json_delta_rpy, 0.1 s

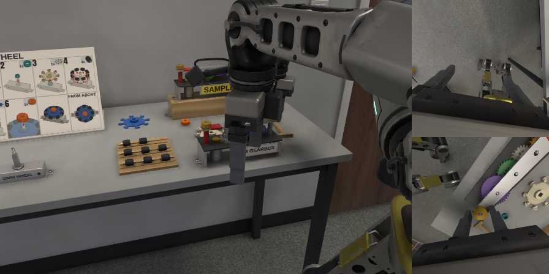R 356 -231 124, 0 0 -100, 100 -2 0, 40. L 317 251 257, 0 0 -100, 0 -100 0, 110. Base. Camera 214 726 542, 31 -83 -46, -94 -34 0

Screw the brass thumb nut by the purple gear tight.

{"right": {"position": {"x": -0.3, "y": -0.1, "z": 1.8}}}
